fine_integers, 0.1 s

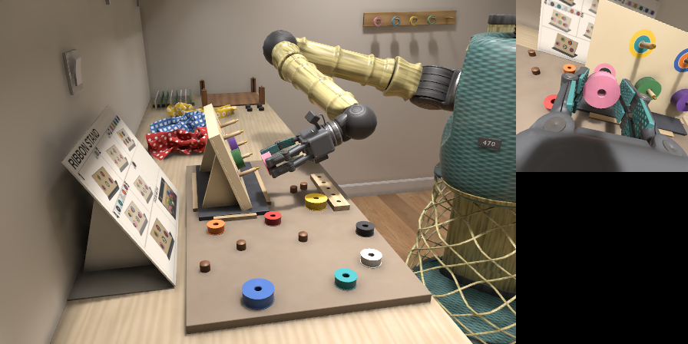R 751 -354 914, 72 -59 -37, -63 -77 0, 53. Base. Camera 1474 234 1262, -70 -61 -37, -65 76 -2
75113,-35382,91362,21893,-7822,14931,5302,0,0,0

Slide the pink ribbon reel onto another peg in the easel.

75184,-36142,91075,21576,-7787,15160,4329,-3,4,-3
